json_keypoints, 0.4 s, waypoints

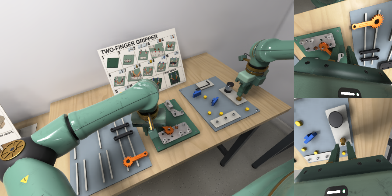R 441 -371 59, 1 0 -100, -1 -100 0, 23. L 432 99 75, 1 0 -100, 43 90 0, 24. Base. Camera 161 178 556, 67 -20 -72, -39 -92 -10
{"right": {"points": [440.5, -370.9, 179.0, 441.4, -349.3, 59.1, 440.9, -391.9, 59.0]}, "left": {"points": [431.2, 99.2, 194.5, 441.4, 118.9, 74.6, 422.6, 79.4, 74.5]}, "base": [0.0, 0.0, 0.000]}

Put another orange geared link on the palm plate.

{"right": {"points": [440.5, -370.3, 179.1, 441.4, -349.1, 59.1, 440.8, -391.7, 59.2]}, "left": {"points": [402.6, 156.4, 177.0, 423.7, 164.7, 57.2, 383.0, 148.6, 56.9]}, "base": [0.0, 0.2, 0.000]}
